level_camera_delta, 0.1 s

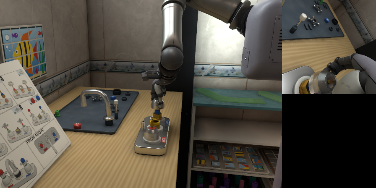R 62 303 885, 1 100 0, -21 0 98, 39, tips 13 13 104, 20 64 105, 6 65 105, -8 36 46. Base. Camera 396, 0 29 96, 100 -1 0

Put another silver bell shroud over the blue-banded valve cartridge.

R500524500500500500485t502523495i499488498m500488497r500500500
